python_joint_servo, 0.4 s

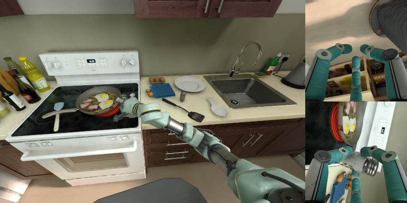R joints 44 19 -48 118 37 -82 89, 594 10 243, 81 45 -38, 53 -28 80, 34, tips 0 -16 147, 14 10 146, -36 19 149. L joints 134 83 -116 134 -116 123 -81, 299 382 286, 0 0 -100, 0 -100 0, 20, tips 0 18 147, 15 -9 147, -15 -9 147. Torso joints 463. Base. Head -15 40. Camera 107 -20 649, 74 -21 -64, -27 -96 0
right.servo_j([0.763, 0.333, -0.837, 2.063, 0.654, -1.437, 1.557])
right.gripper.move(0.034)
right.move_thumb(0.000, -0.016, 0.147)
right.move_index(0.014, 0.010, 0.146)
right.move_middle(-0.036, 0.019, 0.149)
left.servo_j([2.345, 1.444, -2.021, 2.341, -2.031, 2.148, -1.418])
left.gripper.move(0.020)
left.move_thumb(0.000, 0.018, 0.147)
left.move_index(0.015, -0.009, 0.147)
left.move_middle(-0.015, -0.009, 0.147)
torso.move(0.463)
base.move(0.000, 0.000, 0.000)
head.move(-0.270, 0.698)

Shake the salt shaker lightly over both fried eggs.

right.servo_j([0.768, 0.302, -0.850, 2.055, 0.652, -1.444, 1.551])
right.gripper.move(0.019)
right.move_thumb(0.000, -0.014, 0.146)
right.move_index(0.006, 0.012, 0.143)
right.move_middle(-0.020, 0.011, 0.145)
left.gripper.move(0.019)
left.move_thumb(0.000, 0.017, 0.146)
head.move(-0.270, 0.696)
